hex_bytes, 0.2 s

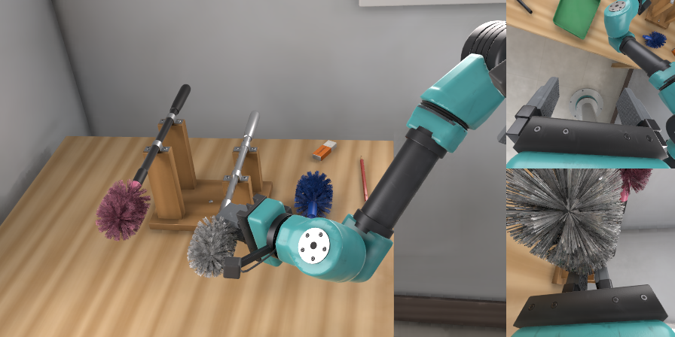R -101 658 775, -77 15 62, -17 -99 3, 15. L 259 431 559, -44 90 9, 6 -7 100, 94. Camera 1575, -6 59 81, 100 10 0

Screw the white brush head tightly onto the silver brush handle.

7FF8018018158007F3BCF800801800800800800000
